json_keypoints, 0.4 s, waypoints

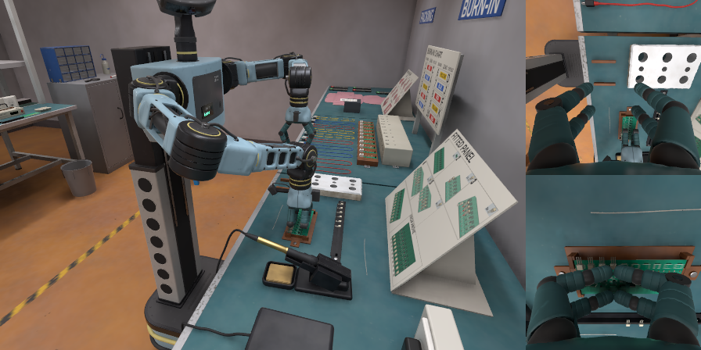R 452 -158 11, 5 -1 -100, 0 100 -1, 0, tips 19 -8 108, 19 8 108, -19 8 109, -19 -7 109. L 387 97 169, 0 0 -100, 100 0 0, 54, tips 19 35 131, 19 -35 131, -19 -35 131, -19 35 131. Base. Camera 551 -860 523, -26 86 -44, 96 29 -1
{"right": {"points": [445.8, -156.9, 130.8, 451.7, -167.8, 11.0, 451.7, -147.5, 10.9], "thumb": [18.6, -8.3, 107.6], "index": [18.6, 8.2, 108.1], "middle": [-18.6, 8.0, 108.6], "ring": [-18.6, -7.2, 108.7]}, "left": {"points": [386.7, 97.2, 288.6, 423.7, 97.4, 168.6, 349.8, 97.4, 168.6], "thumb": [18.6, 35.3, 131.2], "index": [18.6, -34.8, 130.9], "middle": [-18.6, -34.8, 130.9], "ring": [-18.6, 34.7, 130.9]}, "base": [0.0, 0.0, 0.000]}

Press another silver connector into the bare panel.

{"right": {"points": [494.8, -146.0, 152.6, 501.1, -162.1, 32.9, 501.1, -131.2, 32.7], "thumb": [18.6, -13.4, 108.6], "index": [18.6, 13.5, 108.1], "middle": [-18.6, 14.0, 108.6], "ring": [-18.6, -13.2, 108.7]}, "left": {"points": [385.9, 97.1, 288.9, 423.2, 97.3, 169.0, 349.0, 97.3, 168.9], "thumb": [18.6, 35.3, 130.6], "index": [18.6, -35.5, 130.7], "middle": [-18.6, -35.5, 130.7], "ring": [-18.6, 34.7, 130.7]}}
